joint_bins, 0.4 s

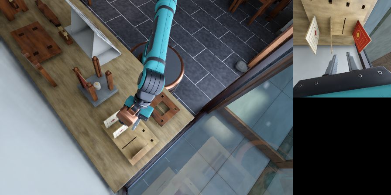R joints -60 5 92 -15 50 25, 486 647 228, 45 38 -81, -66 75 -1, 28. Camera 561 812 919, -25 -35 -90, -93 34 12

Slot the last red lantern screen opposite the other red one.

106 152 104 96 160 199 65
